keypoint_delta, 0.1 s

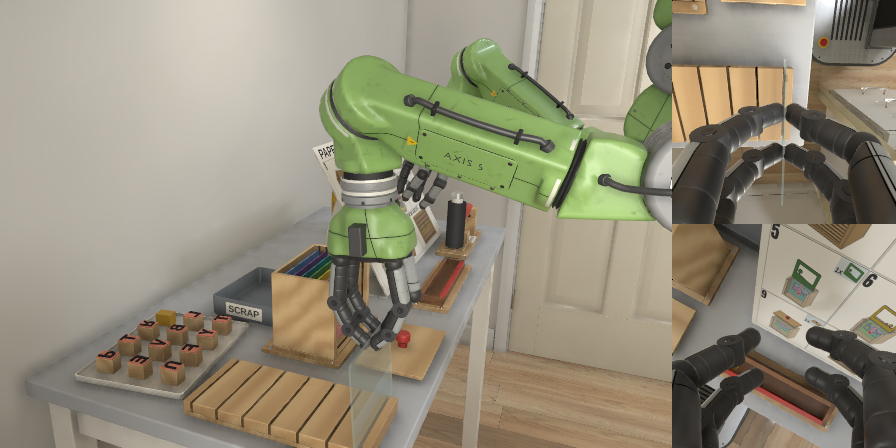R 143 247 1008, -42 91 -5, -11 0 99, 34, tips 18 -25 147, 18 25 147, -18 25 147, -18 -25 147. L 47 300 576, 7 100 -3, 92 -7 -39, 0, tips 18 7 147, 18 -7 147, -18 -7 147, -18 7 146. Base. Camera 427, 0 29 96, 100 -1 0

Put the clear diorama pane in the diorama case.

R500500500501500495500500504t500500500i500500500m500500500r500500500 L504472500489502503489500503t500466475i500546459m500546459r500456461 B500500500
